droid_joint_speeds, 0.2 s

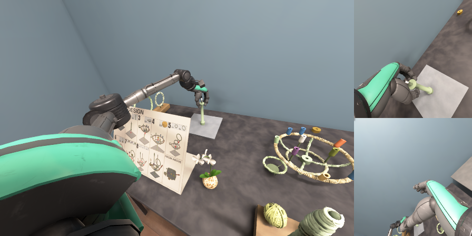R joints 35 63 19 121 -73 51 -99, 470 -222 536, 12 99 4, 99 -12 -5, 96, tips 15 -12 123, 21 106 124, 4 106 125, -13 107 122, -28 104 102. L joints 84 67 -69 71 83 -56 -2, 633 471 153, -1 0 -100, -100 7 1, 23, tips 16 -27 124, 23 -64 125, 6 -66 125, -10 -42 58, -22 -41 52. Torso joints 181. Base. Head 48 28. Camera 151 69 522, 48 66 -57, 73 -67 -15

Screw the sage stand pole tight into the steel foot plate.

[0.00, 0.01, 0.01, 0.01, 0.00, 0.00, 0.02, 0.00, 0.000, 0.000, 0.000, 0.000, 0.000, 0.000, 0.000, 0.000, 0.000, 0.000, 0.000, 0.000, 0.000, 0.000, 0.000, 0.09, -0.02, -0.17, 0.49, -1.42, -0.43, 2.61, 0.69, -0.002, -0.007, -0.002, 0.000, -0.009, -0.004, 0.000, 0.000, 0.000, 0.001, -0.003, 0.004, 0.000, 0.005, 0.002, 0.000, 0.000, 0.000, 0.00, 0.00, 0.00]
